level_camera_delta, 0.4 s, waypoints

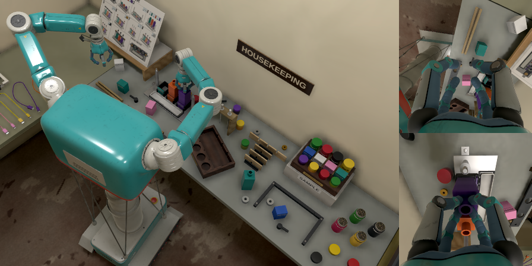R -19 1402 1215, 1 100 -1, -100 1 -5, 16, tips 0 -15 123, 16 0 123, 0 14 123, -13 0 123. L -411 1275 1263, 1 100 -1, -37 1 93, 35, tips 0 24 123, 24 0 123, 0 -24 123, -24 0 123. Base. Camera 1545, 3 83 56, 100 -4 0

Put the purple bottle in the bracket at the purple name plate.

R500510500500500500485t501519489i473496482m503478486r522496486 L500500500500500500499t500500500i500500500m500500500r500500500
